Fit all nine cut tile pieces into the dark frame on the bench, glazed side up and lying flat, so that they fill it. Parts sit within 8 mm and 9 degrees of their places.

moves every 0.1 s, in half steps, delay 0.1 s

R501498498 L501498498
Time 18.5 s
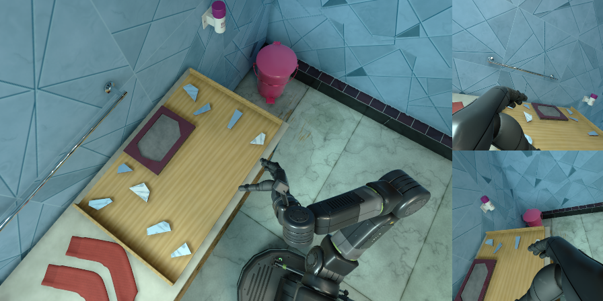C571 R509686296427559535560529575096t515488623i521606624m504606625r487607622l472604602e602669279 L441703202528545585585530456096t515512623i521394624m504394625r487393622l472396602e452753103

Le501486481
L503498499e505462455
Le509446438
Le513440439
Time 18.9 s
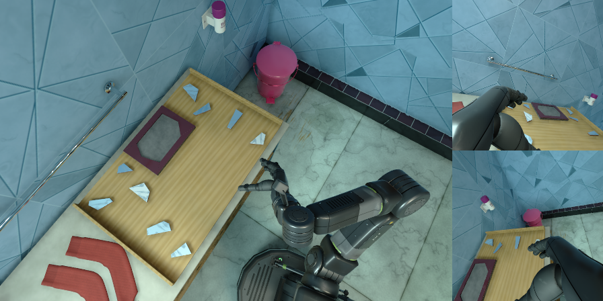C571 R509686296427559535560529575096t515488623i521606624m504606625r487607622l472604602e601669279 L441703202528545585585530456096t515512623i521394624m504394625r487393622l472396602e452750099

Le514440444
Le515440450
Le516444455
Le518442464
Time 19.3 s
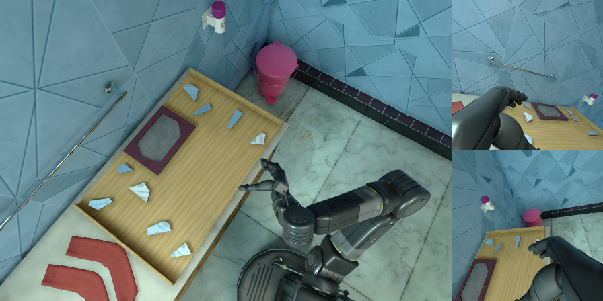C571 R509686296427559535560529575096t515488623i521606624m504606625r487607622l472604602e601669279 L442703202528545585585530456096t515512623i521394624m504394625r487393622l472396602e455737088

Le517444468
Le518446471
Le517452475
Le517450483
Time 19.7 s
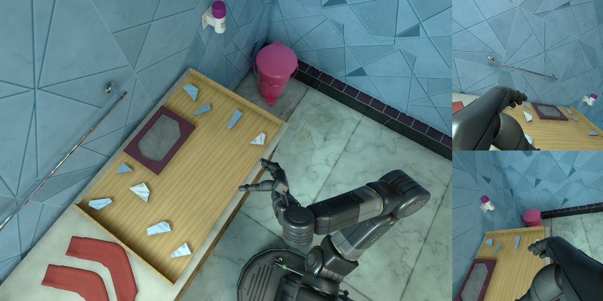C571 R509686296427559535560529575096t515488623i521606624m504606625r487607622l472604602e601669279 L441703202528545585585530456096t515512623i521394624m504394625r487393622l472396602e458726081

Le517454483
Le516456487
Le517456485
Le517454490
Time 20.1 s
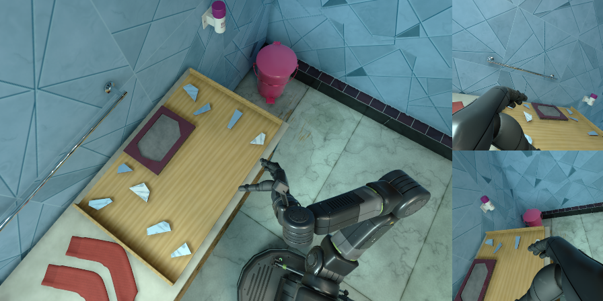C571 R509686296427559535560529575096t515488623i521606624m504606625r487607622l472604602e601669279 L442703202528545585585530456096t515512623i521394624m504394625r487393622l472396602e462717078

hold
Re502498501 Le507484497
hold
hold
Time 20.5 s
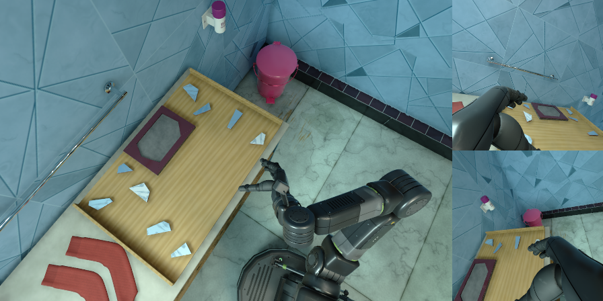C571 R509686296427559535560529575096t515488623i521606624m504606625r487607622l472604602e602669279 L442703202528545585585530456096t515512623i521394624m504394625r487393622l472396602e464710076

hold
L501498498
B502497496
B506491489
B511484479
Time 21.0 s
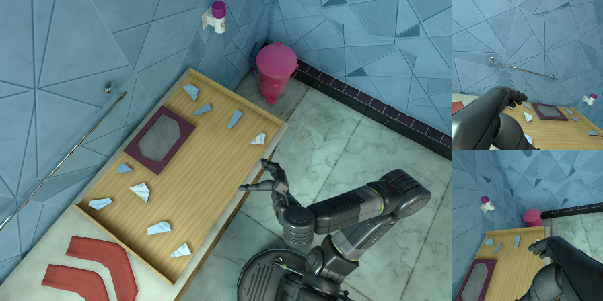C571 R510686297428559535560529575096t515488623i521606624m504606625r487607622l472604602e603669280 L442703203528545585584530456096t515512623i521394624m504394625r487393622l472396602e463710079

B517476469
B521468459
B526461450
B529456443
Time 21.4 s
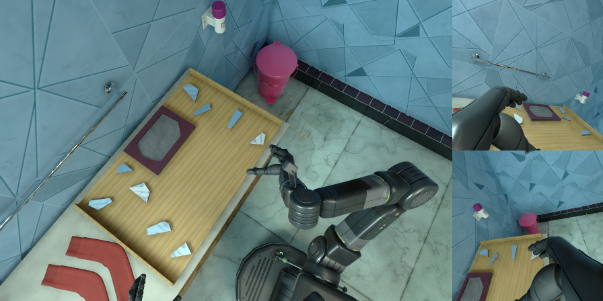C571 R520686314431559542567529568096t515488623i521606624m504606625r487607622l472604602e612669290 L442703227536545582580530448096t515512623i521394624m504394625r487393622l472396602e450710106

B532451437
B533446432
B536442427
B537440424
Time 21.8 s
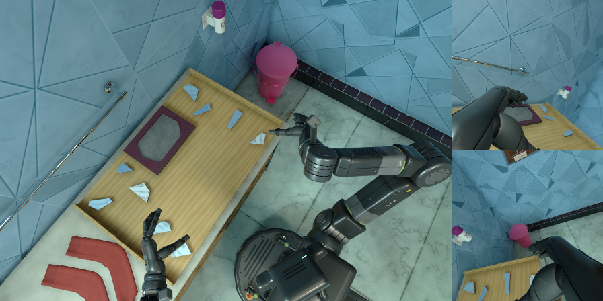C571 R543686345441559554579529554096t515488623i521606624m504606625r487607622l472604602e629669304 L451703274551545573569530434096t515512623i521394624m504394625r487393622l472396602e435710155

B538439423
B539437421
B538438422
B537439424
